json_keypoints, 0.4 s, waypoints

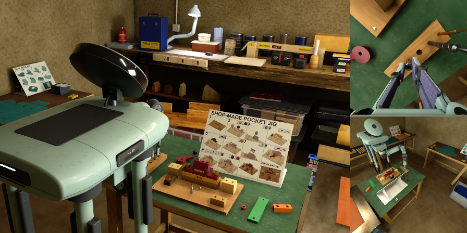R 644 151 906, 0 0 -100, -72 70 0, 16. Base. Camera -629 -658 1691, 82 45 -36, 49 -87 2
{"arm": {"points": [643.4, 150.8, 1025.9, 656.9, 138.3, 905.9, 631.1, 163.4, 905.8]}, "base": [0.0, 0.0, 0.000]}

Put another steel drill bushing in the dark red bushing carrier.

{"arm": {"points": [655.3, 116.2, 1073.3, 659.3, 110.5, 953.0, 642.6, 122.2, 953.6]}, "base": [0.0, -0.1, 0.000]}
